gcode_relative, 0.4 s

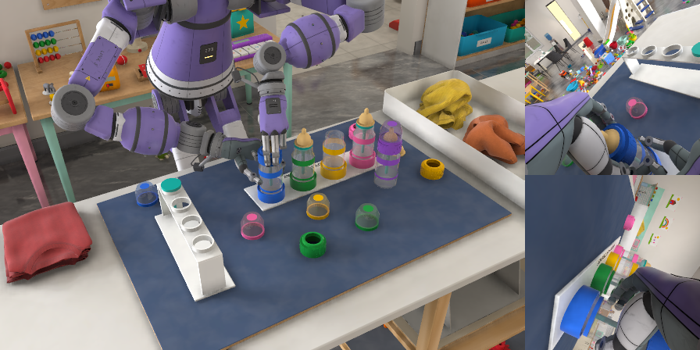R 455 -31 74, 95 17 -28, -18 98 0, 50, tips 15 14 125, 24 79 125, 7 79 125, -10 43 56. L 462 -30 142, -1 1 -100, -92 40 1, 51, tips 16 -14 124, 24 -80 125, 6 -79 125, -10 -40 63. Base. Camera 1401 -518 841, -73 36 -58, 47 88 -4

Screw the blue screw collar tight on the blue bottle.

T1 G91 G1 X0.0 Y0.0 Z0.0 A0.0 B0.0 C0.0 S34.9
T2 G91 G1 X-1.3 Y0.0 Z-0.4 A-0.2 B0.2 C-37.0 S35.8
T2 M100 (middle) 0.0 1.4 -0.6
T2 M100 (ring) 0.0 -0.5 -2.9
